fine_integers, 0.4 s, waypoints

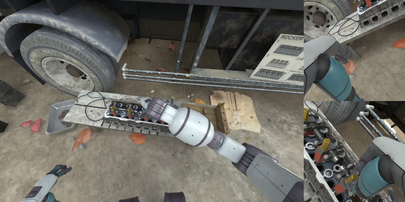R 631 -10 522, 0 -1 -100, 97 23 0, 1, tips 24 44 153, 24 76 155, 9 56 87. L 282 423 493, 0 0 -100, -100 0 0, 119, tips 21 13 152, 30 -130 154, 6 -130 154. Base. Head -6 55. Camera 257 -7 1188, 57 -6 -82, -10 -100 0
63104,-994,52221,19441,24563,-76,148,2404,4403,15288,2411,7597,15464,872,5586,8733,28202,42332,49303,-22213,22214,-2,11900,2137,1349,15195,2995,-12957,15361,579,-13008,15449,0,0,0,-1000,9648

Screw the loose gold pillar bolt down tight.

63093,-982,52233,19447,24561,-84,680,1783,4119,15211,2965,7852,15399,872,5581,8652,28200,42332,49302,-22213,22214,-2,11900,2137,1349,15195,2995,-12957,15361,579,-13008,15449,1,0,1,-998,9648
